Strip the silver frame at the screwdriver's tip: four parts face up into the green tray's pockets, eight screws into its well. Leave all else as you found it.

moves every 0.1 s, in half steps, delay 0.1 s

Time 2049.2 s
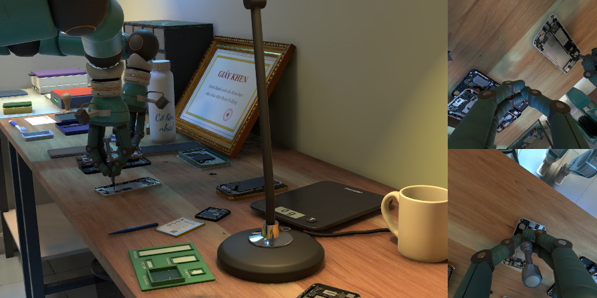C514 R441585547500600500413500549003t500491645i512509646m488513645e446502476 L442583586480595477467471410000t500506645i512496646m488497646e382523619

R500504498
Ri500490495m500478489
hold
hold
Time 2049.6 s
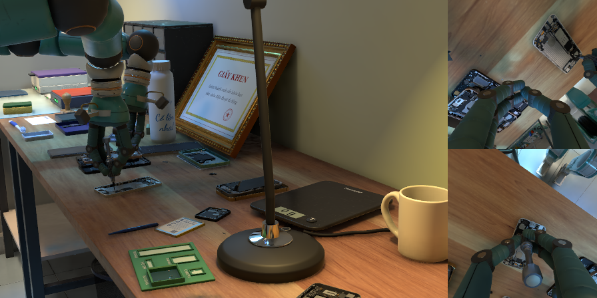C514 R441585547500600500413500549003t500491645i512509646m488513645e446502476 L442583586480595477467471410000t500506645i512496646m488497646e382523619

hold
hold
hold
hold
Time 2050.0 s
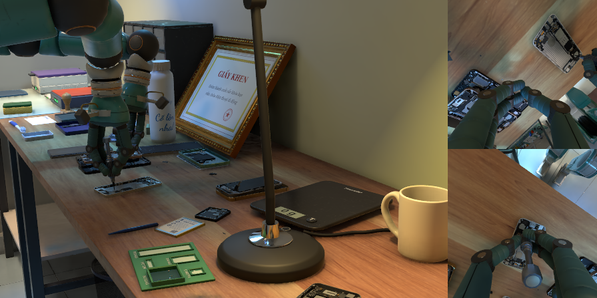C514 R441585547500600500413500549003t500491645i512509646m488513645e446502476 L442583586480595477467471410000t500506645i512496646m488497646e382523619

hold
hold
hold
R500504500500470500500
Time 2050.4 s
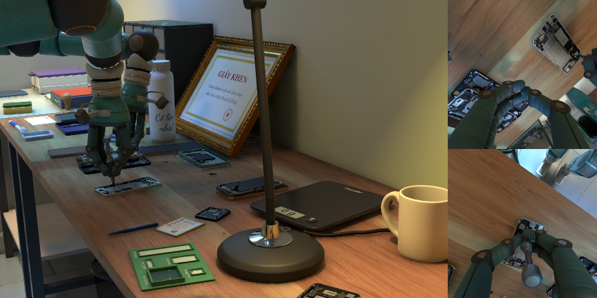C514 R441585547500600500413500549003t500491645i512509646m488513645e446502476 L442583586480595477467471410000t500506645i512496646m488497646e382523619

R502504500500438500500
R502504500500416500500e500504502
R504504501500404500500
R502504502498396500500
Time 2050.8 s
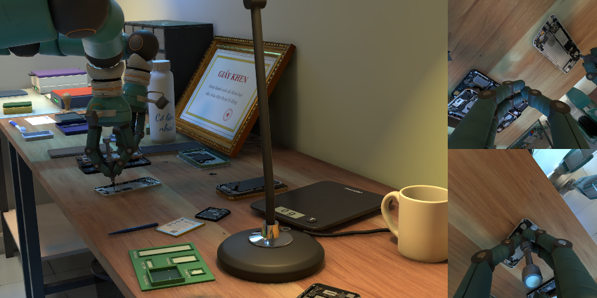C514 R441585547500600500400500504003t500491645i512509645m488513645e447503476 L443583586480595477467471410000t500506645i512496646m488497646e382523619

R502506502498394500500e501506504
R503506504500394500500
R501504504500394500500
R501504504500394500500e500506502
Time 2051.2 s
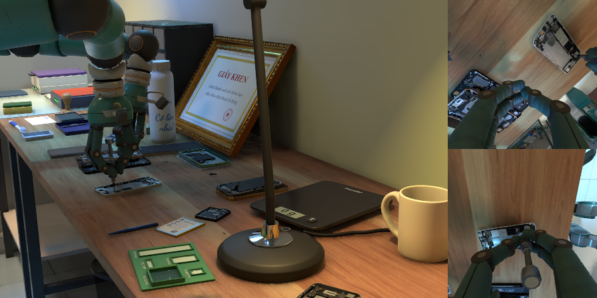C514 R442585548500600500425500434003t500491645i512509645m488513645e447505476 L442583586480595477467471410000t500506645i512496646m488497646e382523619

R501504504500402500500
R498504502500438500500
R498504500
hold
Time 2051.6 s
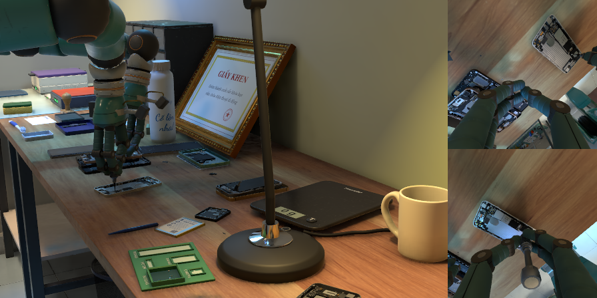C514 R442585548500600500470500405003t500491645i512509645m488513645e447505477 L442583586480595477467471410000t500506645i512496646m488497646e382523619

hold
hold
hold
hold
hold
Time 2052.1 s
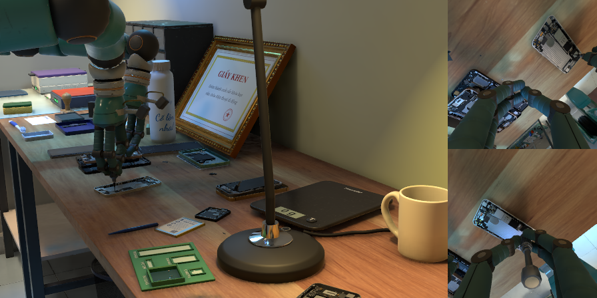C514 R442585548500600500472500404003t500491645i512509645m488513645e447505477 L442583586480595477467471410000t500506645i512496646m488497646e382523619

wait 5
R500498500
R500494500
R500494500t500519490i500493497m500480490
Rt500514493i500496499m500483493
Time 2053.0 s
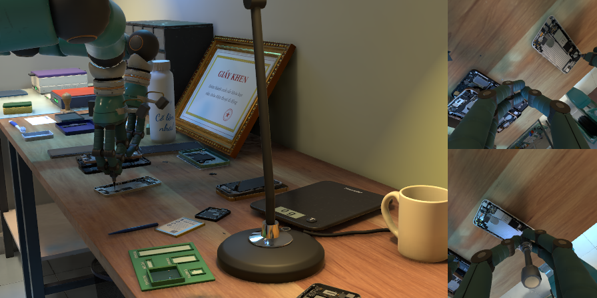C514 R442584548500600500472500404003t500491645i512509645m488513645e447505476 L443583586480595477467471410000t500506645i512496646m488497646e382523619

hold
R500500502
R501502504i500495498
R498504502
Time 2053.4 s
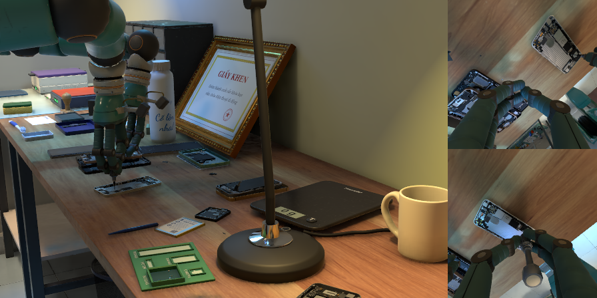C514 R442584548500600500472500404004t500491645i512509646m488513646e447505477 L443583586480595477467471410000t500506645i512496646m488497646e382523619

R500504500
R500504500
R500504500
R500506500t500516492i500494498m500481492
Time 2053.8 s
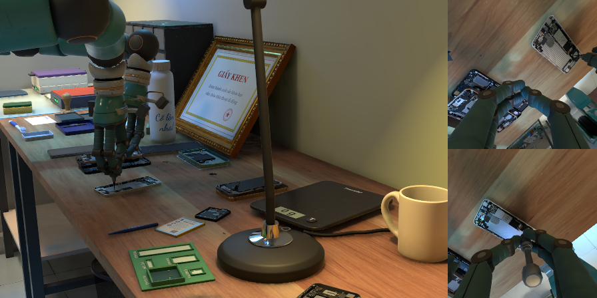C514 R442585549500600500472500404004t500491645i512509646m488513646e447505477 L442583586480595477467471410000t500506645i512496646m488497646e382523619

Rt500518491i500492497m500480491
Rt500520489i500490496m500478489
Rt500521489m500477489
hold
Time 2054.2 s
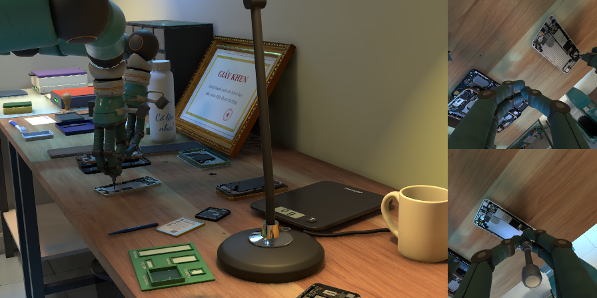C514 R442585549500600500472500404003t500491645i512509646m488513645e447506477 L442583586480595477467471410000t500506645i512496646m488497646e382523619

hold
hold
hold
hold
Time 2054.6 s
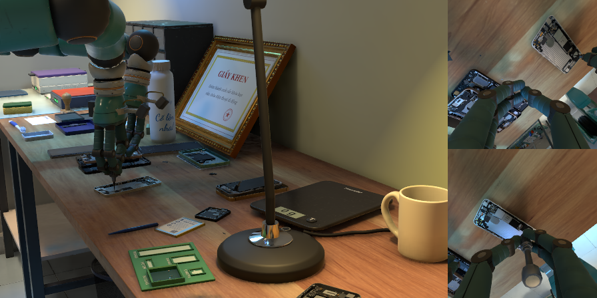C514 R442585549500600500472500404003t500491645i512509646m488513645e447506477 L442583586480595477467471410000t500506645i512496646m488497646e382523619

hold
hold
hold
hold
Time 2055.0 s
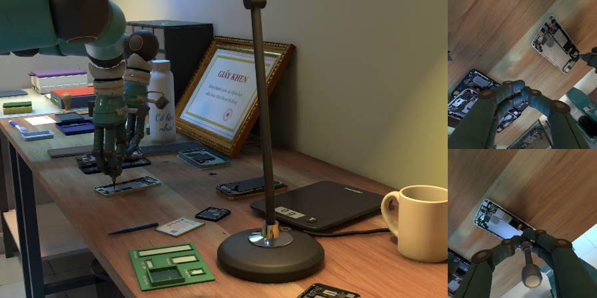C514 R442585549500600500472500404003t500491645i512509646m488513645e447506477 L442583586480595477467471410000t500506645i512496646m488497646e382523619

hold
hold
R500502500
R500498500
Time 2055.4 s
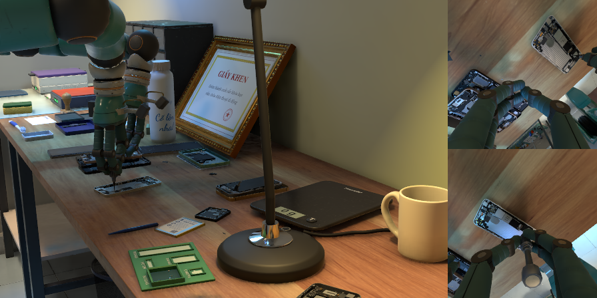C514 R442585549500600500472500404003t500491645i512509646m488513645e447506477 L442583586480595477467471410000t500506645i512496646m488497646e382523619

hold
R502498500t500518491i500492497m500479491
R502500500t500514493i500495498m500482492
R500502500
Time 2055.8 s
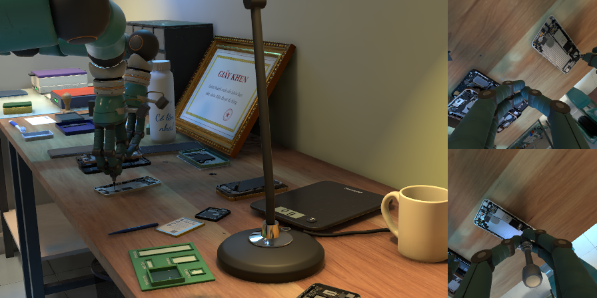C514 R442584549500600500472500404003t500491645i512509646m488513646e447505477 L443583586480595477467471410000t500506645i512496646m488497646e382523619

R500504500
R500504500
Rt500516492i500494498
Rt500518491i500492497m500480491
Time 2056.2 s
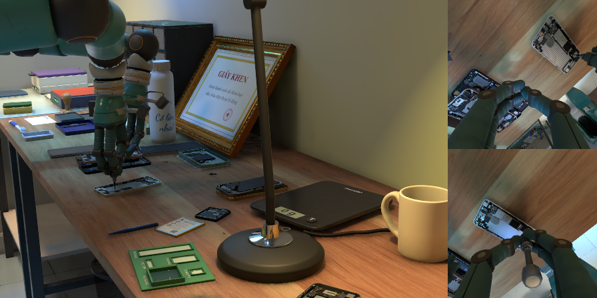C514 R442585549500600500472500404004t500491645i512509646m488513646e447506477 L442583586480595477467471410000t500506645i512496646m488497646e382523619

Rt500520489i500491496m500478490
Ri500490495m500477489
Rt500521489i500490496
hold
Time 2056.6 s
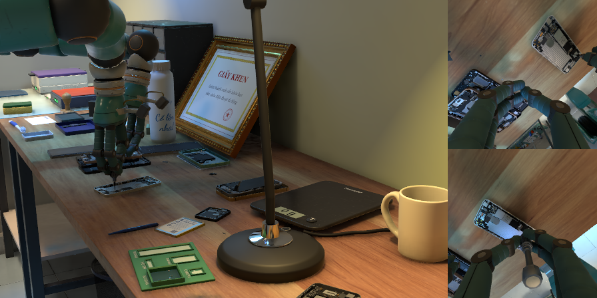C514 R442585549500600500472500404003t500491645i512509646m488513645e447506477 L442583586480595477467471410000t500506645i512496646m488497646e382523619

hold
hold
hold
hold
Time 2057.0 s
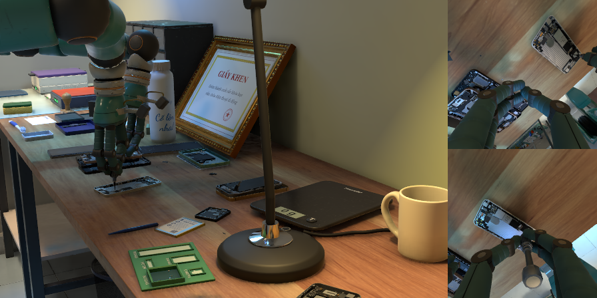C514 R442585549500600500472500404003t500491645i512509646m488513645e447506477 L442583586480595477467471410000t500506645i512496646m488497646e382523619

hold
hold
hold
hold
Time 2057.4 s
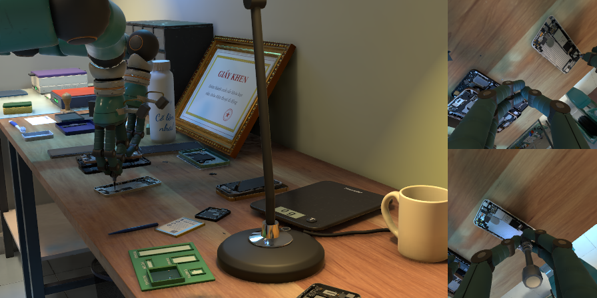C514 R442585549500600500472500404003t500491645i512509646m488513645e447506477 L442583586480595477467471410000t500506645i512496646m488497646e382523619

R500502500
R500498500
hold
Rt500518490i500492497m500479490
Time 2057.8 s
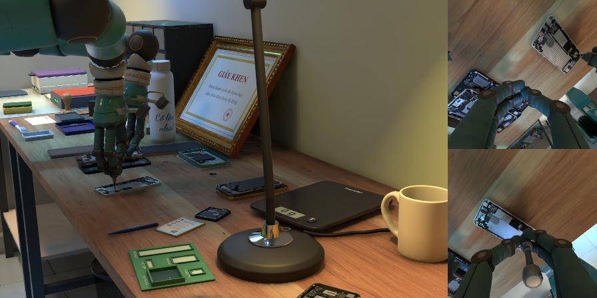C514 R442585549500600500472500404003t500491645i512509646m488513646e447506477 L443583586480595477467471410000t500506645i512496646m488497646e382523619

R500502498t500514493i500495498m500482492
hold
R500504500
hold
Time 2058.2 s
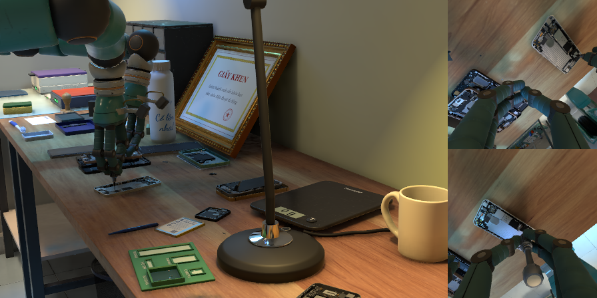C514 R442585548500600500472500404004t500491645i512509646m488513646e447506477 L443583586480595477467471410000t500506645i512496646m488497646e382523619

Rt500515493i500494498m500481492
Rt500518491i500492497m500480491
R500504500t500520489i500491496m500478489
Rt500521489i500490496m500477489
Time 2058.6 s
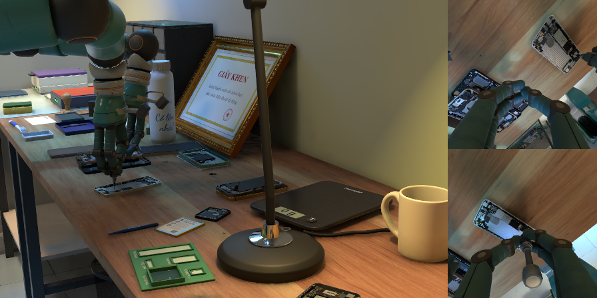C514 R442585549500600500472500404003t500491645i512509646m488513645e447506477 L442583586480595477467471410000t500506645i512496646m488497646e382523619

hold
hold
hold
hold
